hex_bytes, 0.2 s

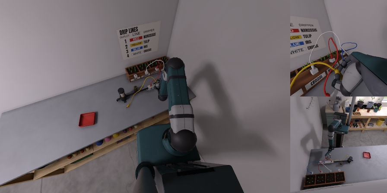R 108 767 654, -55 47 69, 70 -19 69, 2, tips 18 34 106, 19 57 108, 6 45 63. Base. Camera 1742, 0 85 52, 100 0 0

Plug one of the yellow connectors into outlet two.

7B68838C07AD99991BFFF8027FF8008058007FF800800800800800800
